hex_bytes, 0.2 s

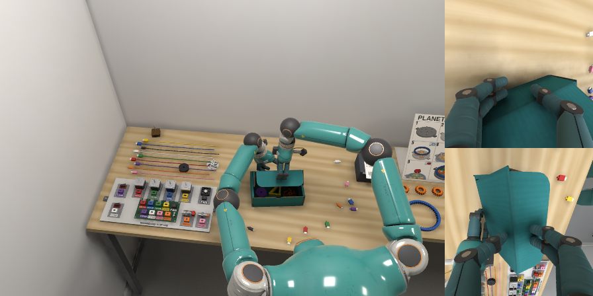R 188 1221 917, -8 99 -8, 1 -8 -100, 36, tips 0 -27 146, 12 26 147, -12 26 147. L 178 1349 1024, 41 91 8, 89 -38 -24, 37, tips 0 28 146, 12 -26 146, -12 -26 147. Base. Camera 1406, -3 76 65, 100 3 0

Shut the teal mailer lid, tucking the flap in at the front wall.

80A80685D99D7F67E1B6C800800800800800800800800800800800800800800800B52800800800800800800800800800800800800
